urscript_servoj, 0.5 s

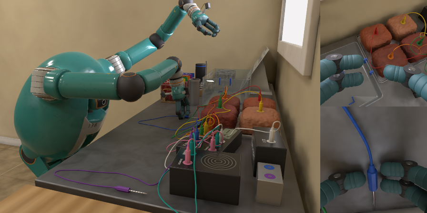R joints 117 28 -66 88 77 -94 -6, 519 85 1, 21 5 -98, -1 100 5, 16, tips 0 -18 129, 12 15 129, -12 15 131. L joints 139 91 -65 88 -74 79 -83, 596 293 348, 66 -35 -66, -48 -88 0, 22, tips 0 20 130, 12 -20 131, -12 -19 130. Torso joints 346. Base. Camera 803 -980 346, -34 91 -26, 94 34 -1
servoj([2.0479, 0.4857, -1.1568, 1.5416, 1.3480, -1.6448, -0.0997]) # right
rq_move(223) # right
set_thumb([0.000, -0.018, 0.129]) # right
set_index([0.012, 0.015, 0.129]) # right
set_middle([-0.012, 0.015, 0.131]) # right
servoj([2.4308, 1.5943, -1.1389, 1.5352, -1.2921, 1.3720, -1.4513]) # left
rq_move(210) # left
set_thumb([0.000, 0.020, 0.130]) # left
set_index([0.012, -0.020, 0.131]) # left
set_middle([-0.012, -0.019, 0.130]) # left
set_torso([0.346])
set_base([0.000, 0.000, 0.0000])

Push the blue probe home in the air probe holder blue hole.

servoj([2.0518, 0.4945, -1.1749, 1.6071, 1.2854, -1.6427, -0.0082]) # right
rq_move(222) # right
set_index([0.012, 0.016, 0.130]) # right
set_index([0.012, -0.020, 0.130]) # left
set_base([0.000, 0.000, -0.0001])
